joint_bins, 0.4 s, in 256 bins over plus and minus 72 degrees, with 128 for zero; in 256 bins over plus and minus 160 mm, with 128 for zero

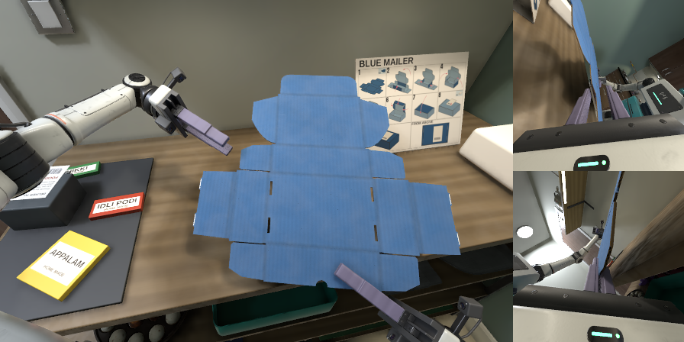R joints -4 30 -21 94 143 -63 -53, 380 -55 54, 21 93 31, 55 15 -82, 3. L joints 71 49 -66 52 150 -101 -30, 508 236 184, -19 -95 -25, -49 -13 86, 38. Torso joints 357. Base. Head 20 42. Camera 149 29 473, 70 26 -67, 34 -94 0

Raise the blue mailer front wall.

129 126 129 125 128 124 124 0 128 128 128 128 128 128 128 76 128 128 128 128 128 128
